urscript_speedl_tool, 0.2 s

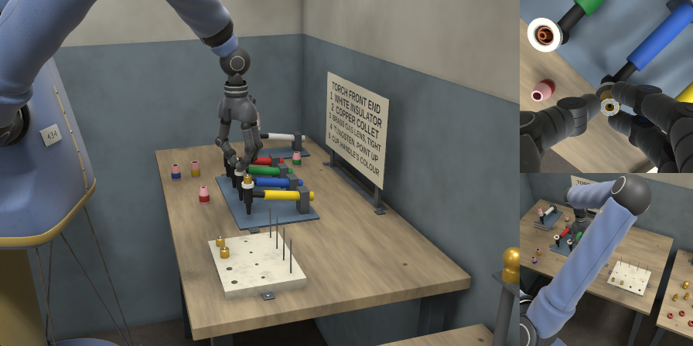R -68 473 1270, 0 100 0, 84 0 -54, 7, tips 0 -16 176, 15 13 178, -15 13 178. Base. Camera 611, -1 37 93, 100 2 0

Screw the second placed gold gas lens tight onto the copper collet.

speedl(in_tool([0.005, -0.001, 0.001, -0.02, -0.03, 1.80]), a=5)
rq_move(255)
set_thumb([0.000, 0.000, 0.000])
set_index([0.000, 0.000, 0.000])
set_middle([0.000, 0.000, 0.000])
set_base([0.000, 0.000, 0.00])
